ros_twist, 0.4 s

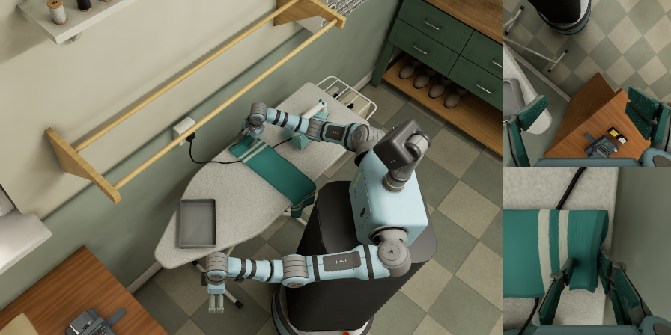R 417 -479 912, 12 -13 -98, 70 -69 17, 42. L 552 212 1017, 0 0 -100, 0 100 0, 120. Camera 568 733 2571, -8 -54 -84, -100 4 7

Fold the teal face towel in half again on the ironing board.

right_twist: {linear: {x: -0.013, y: 0.014, z: 0.025}, angular: {x: -0.21, y: -0.20, z: -0.01}}
right_gripper: {position: 0.034}
left_twist: {linear: {x: 0.000, y: 0.000, z: 0.000}, angular: {x: 0.00, y: 0.00, z: 0.00}}
left_gripper: {position: 0.120}
